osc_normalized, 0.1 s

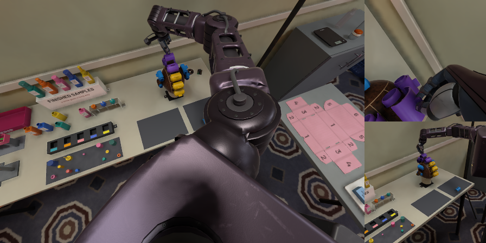R 535 -479 1068, -32 -15 -93, 86 -46 -22, 0, tips 12 32 104, 19 45 105, 4 45 105, -8 36 47, -18 35 43. Base. Head -51 66. Camera 88 -50 1550, 26 -31 -91, -78 -63 0

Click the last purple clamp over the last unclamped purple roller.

[-0.012, 0.007, -0.040, 0.001, -0.008, -0.005, 1.00, 0.000, 0.000, 0.000, 0.000, 0.000, 0.000, 0.000, 0.000, 0.000, 0.000, 0.000, 0.000, 0.000, 0.000, 0.000, 0.000, 0.000, 0.000, 0.000, 0.000]
